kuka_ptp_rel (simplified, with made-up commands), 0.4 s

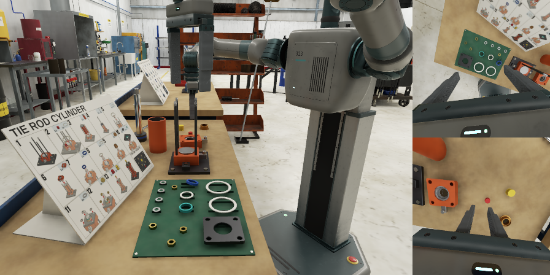R joints 118 82 -126 132 -93 81 -105, 402 -431 103, 0 0 -100, -43 -90 0, 36. L joints 113 18 -101 63 -69 97 -135, 717 125 347, 0 0 -100, 0 -100 0, 128. Torso joints 641. Base. Camera 1016 679 430, -50 -80 -33, -85 53 1

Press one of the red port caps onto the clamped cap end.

R: PTP_REL {A1 -6.83, A2 1.18, A3 1.97, A4 -1.77, A5 -3.76, A6 -3.08, A7 0.21}
L: PTP_REL {A1 0.03, A2 0.01, A3 0.02, A4 -0.06, A5 0.02, A6 0.05, A7 -0.06}
